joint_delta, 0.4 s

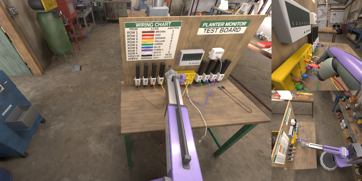R joints 20 88 219 -47 -52 111, 821 -382 1039, 60 -19 -78, -18 -98 9, 0, tips 16 41 121, 15 64 122, 7 33 70, -8 28 64, -17 31 56. Torso joints 705. Base. Camera 38 154 1692, 72 -14 -67, -19 -98 0

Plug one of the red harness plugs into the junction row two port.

R512461550499544484500t505532481i507465485m500500500r500500499l500500501 B500500500
